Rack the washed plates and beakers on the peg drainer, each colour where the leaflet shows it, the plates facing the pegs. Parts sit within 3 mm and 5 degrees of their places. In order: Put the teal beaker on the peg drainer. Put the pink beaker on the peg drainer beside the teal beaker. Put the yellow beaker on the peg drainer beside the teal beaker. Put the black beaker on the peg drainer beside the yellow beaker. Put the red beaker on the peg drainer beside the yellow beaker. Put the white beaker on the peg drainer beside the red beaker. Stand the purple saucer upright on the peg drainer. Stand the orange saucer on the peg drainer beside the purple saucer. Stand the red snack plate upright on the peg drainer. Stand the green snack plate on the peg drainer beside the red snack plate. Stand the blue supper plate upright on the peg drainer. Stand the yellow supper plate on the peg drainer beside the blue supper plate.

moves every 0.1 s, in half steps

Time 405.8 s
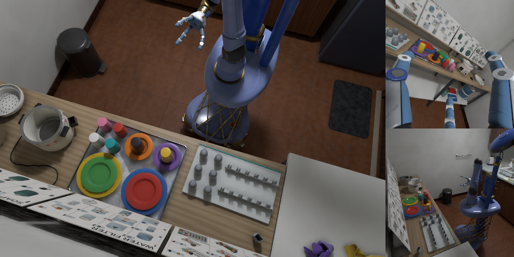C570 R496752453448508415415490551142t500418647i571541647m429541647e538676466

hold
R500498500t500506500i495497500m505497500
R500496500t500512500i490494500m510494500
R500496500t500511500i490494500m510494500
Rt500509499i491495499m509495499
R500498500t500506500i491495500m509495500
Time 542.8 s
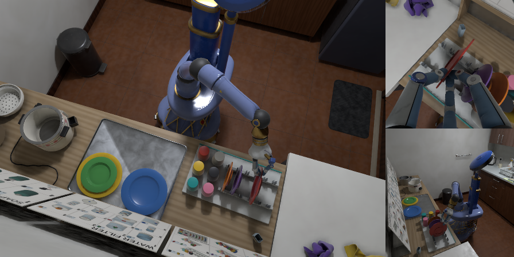C570 R576779302511573433403523509001t500487646i504504646m495503646e513740404

R504504498t500499500i501500500m499500500
Rt500499500i501501500
Rt500499500i501501500m499501500
Rt500498499i501501499m499501499
Rt500496499i504503499m496503499
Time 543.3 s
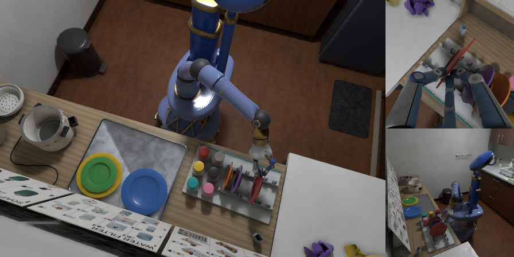C570 R576779302512573433403523508007t500484646i507505646m492504646e513740403

Rt500496500i507503500m494504500
Rt500498500
Rt500501500m496502501
Rt500499500i505502500m495503501
Rt500495500i508504500m493504500
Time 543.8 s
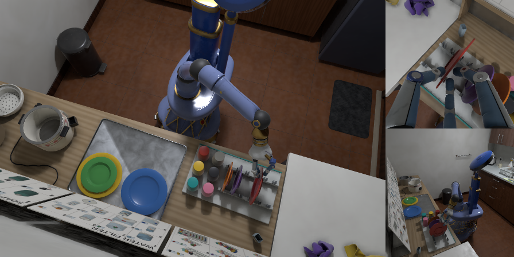C570 R576779302512573433403523508018t500481646i514508646m486508646e513740403

hold
hold
hold
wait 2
R498498500
R498498502
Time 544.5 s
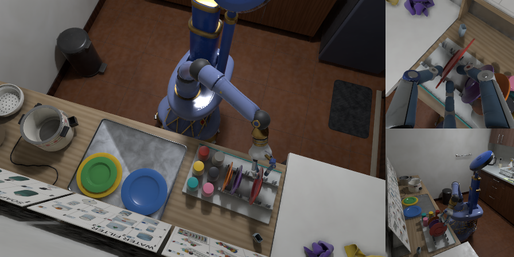C570 R576779302512573433403523508031t500476646i521512647m480512646e513740403

R501494506
R503486512
R509472521
R512460529
R512452533
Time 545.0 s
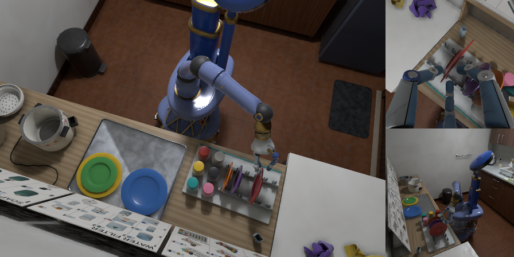C570 R578773307512573433403523508031t500476646i521512647m480512646e514739406

R510452529
R508460519
R503476510
R500490504
hold
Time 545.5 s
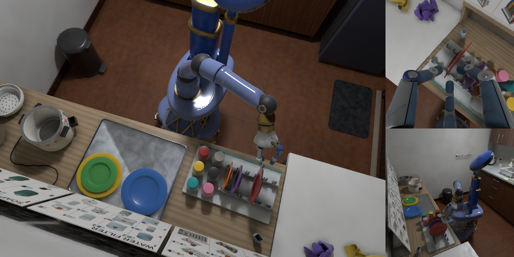C570 R579765311512573433403523508031t500476646i521512647m480512646e515738408

hold
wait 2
R500496500
R500486500e495486495
R500472500e496468497
R498458500e498458498
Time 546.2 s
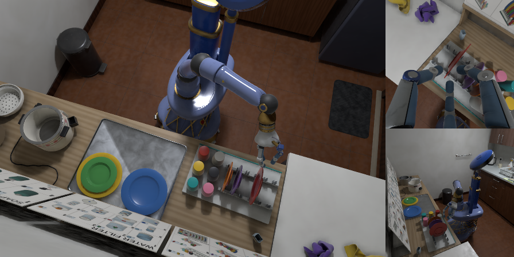C570 R579762311512573433403524509031t500476646i521512647m480512646e514735407

R500446500e502460498
R500448500e502460498
R500456500e500458500
R500458500e500458500
R500458500e500458500
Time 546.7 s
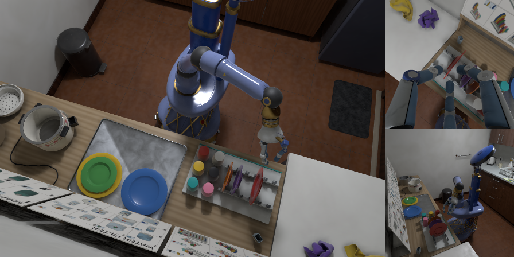C570 R579751311512573433403523508031t500476646i521512647m480512646e514724407

R500458500e500458500
R498458500e498458502
R498458500e500458502
R500464500e498458502
R500478500e496462502
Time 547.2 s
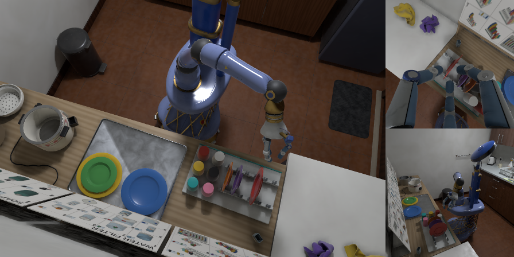C570 R579739311512573433403523508031t500476646i521512647m480512646e514712407

R500492500
hold
hold
hold
hold
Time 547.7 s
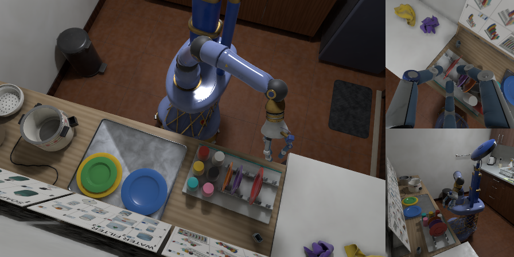C570 R579738311512573433403523508031t500476646i521512647m480512646e514710407

R484502500500498504500
R462506503501494506500
R434514506501490512500
R412520507502486516500
R398526509502484520500
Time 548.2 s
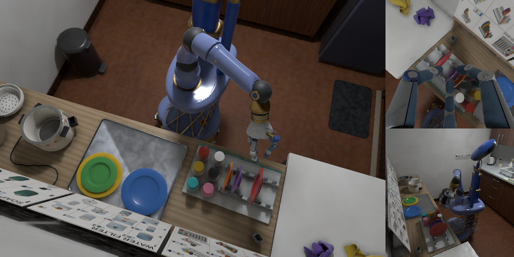C570 R564741312510575434401514500031t500476646i521512647m480512646e507706414

R392528509503482522500
R392530509503482522500
R392532509502484520500
R392532509502484520500
R392532509503482522500
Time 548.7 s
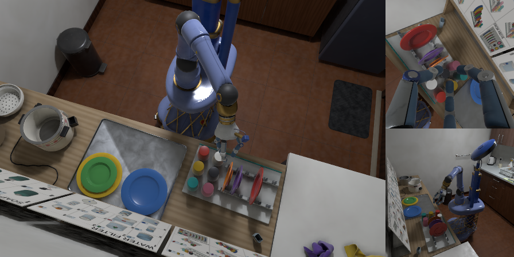C570 R535750314506577436401494484031t500476646i521512647m480512646e500701428

R392532507505482522500
R392532507505482522500
R392532507503484522500
R392532509501484522500
R392532509503482522500
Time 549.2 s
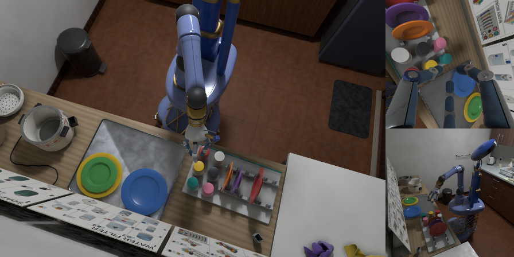C570 R505759316500578438408475468031t500476646i521512647m480512646e499700436

R392532509503482522500
R394532507503482522500
R394532509503482522500
R394534509501482522500
R392534509501484522500
